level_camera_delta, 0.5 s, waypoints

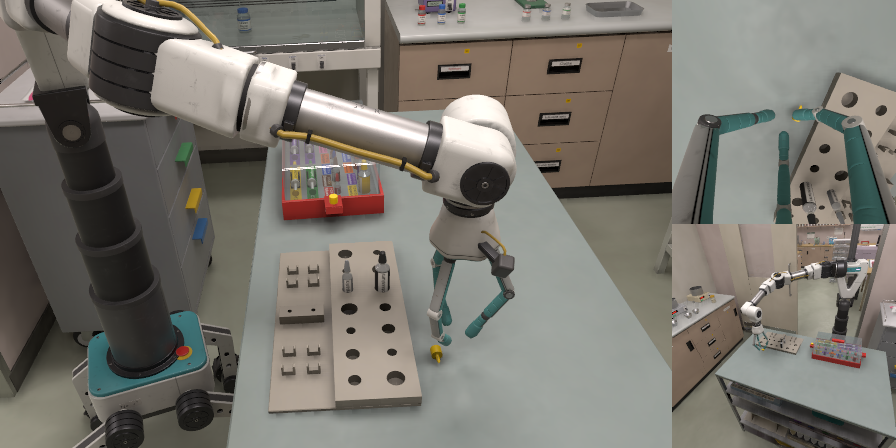R 142 578 575, 0 100 0, -98 0 18, 28, tips 0 -21 200, 18 10 200, -18 10 200. Base. Camera 629, -2 57 82, 100 4 0

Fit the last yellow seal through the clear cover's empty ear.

R493499502500432500500t500500500i500500500m500500500 B500500500
